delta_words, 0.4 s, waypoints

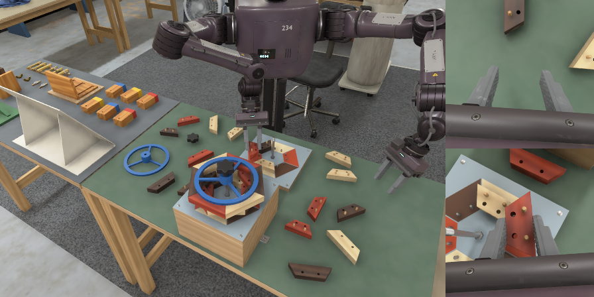R 67 742 860, 2 81 -58, -100 0 -4, 32. L 449 740 665, -39 91 -11, -28 0 96, 52. Base. Camera 822, -4 65 76, 100 5 0

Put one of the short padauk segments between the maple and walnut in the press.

R right 12 down 16 away 10 cw 4 close 32 L up 1 tipaway 0
